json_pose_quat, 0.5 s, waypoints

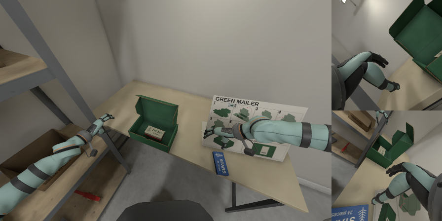R 388 -249 138, -2 9 -100, 67 74 6, 76, tips 13 -5 105, 18 83 106, 3 83 105. L 514 273 141, 64 -30 -71, -64 30 -71, 60, tips 13 -3 104, 18 -76 105, 3 -76 106. Base. Head -3 39. Camera 131 -4 614, 71 -4 -71, -5 -100 1
{"right": {"position": [0.388, -0.249, 0.138], "rotation": [0.026, -0.356, -0.933, -0.040], "gripper": 0.076, "thumb": [0.013, -0.005, 0.105], "index": [0.018, 0.083, 0.106], "middle": [0.003, 0.083, 0.105]}, "left": {"position": [0.514, 0.273, 0.141], "rotation": [0.203, -0.494, 0.782, -0.323], "gripper": 0.060, "thumb": [0.013, -0.003, 0.104], "index": [0.018, -0.076, 0.105], "middle": [0.003, -0.076, 0.106]}, "base": [0.000, 0.000, 0.000], "head": [-0.049, 0.679]}

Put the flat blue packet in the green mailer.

{"right": {"position": [0.344, -0.295, 0.122], "rotation": [0.009, -0.176, -0.984, -0.015], "index": [0.017, 0.083, 0.106]}}
